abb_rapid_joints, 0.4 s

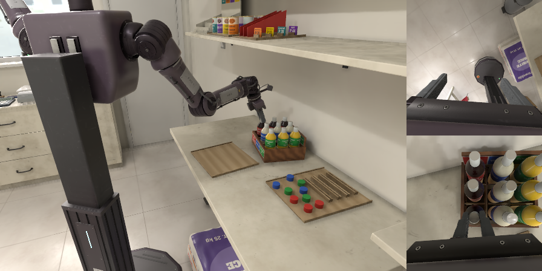R joints 24 22 14 65 7 -77 37, 570 -555 154, 17 -34 -93, -90 -43 -1, 21. L joints -17 137 32 109 -79 44 135, 432 298 507, 0 0 -100, 0 -100 0, 110. Torso joints 936. Base. Camera -700 -607 647, 87 26 -42, 27 -96 -4
T_ROB_R: MoveAbsJ [24.0,21.8,14.1,64.9,6.8,-77.4,37.2], vmax, fine, tool0;
T_ROB_R: g_MoveTo 21.2;
T_ROB_L: MoveAbsJ [-17.5,137.0,32.4,109.2,-78.6,43.6,134.8], vmax, fine, tool0;
T_ROB_L: g_MoveTo 110.0;
Set_torso [935.8];
Set_base [0.0,0.0,0.0];

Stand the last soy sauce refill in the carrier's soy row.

T_ROB_R: MoveAbsJ [24.2,21.6,14.7,64.6,6.5,-77.4,37.1], vmax, fine, tool0;
T_ROB_R: g_MoveTo 36.2;
T_ROB_L: MoveAbsJ [-17.6,137.1,32.4,109.1,-78.6,43.6,134.7], vmax, fine, tool0;
